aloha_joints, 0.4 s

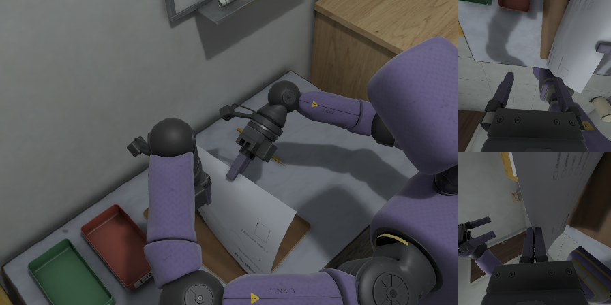R joints 76 13 -49 79 -85 70 42, 448 99 202, -10 85 -51, 5 -51 -86, 2. L joints 136 60 -100 99 107 -103 40, 399 242 278, 0 0 -100, 0 -100 0, 68. Torso joints 102. Camera -9 461 972, 50 -39 -77, -66 -75 -6
[2.375, 1.049, -1.748, 1.730, 1.867, -1.800, 0.692, 1.00, 1.319, 0.221, -0.858, 1.375, -1.487, 1.230, 0.730, 0.02, 0.102]

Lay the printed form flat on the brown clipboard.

[2.375, 1.050, -1.748, 1.729, 1.868, -1.800, 0.690, 1.00, 1.210, 0.320, -0.873, 1.325, -1.478, 1.238, 0.535, 0.00, 0.102]
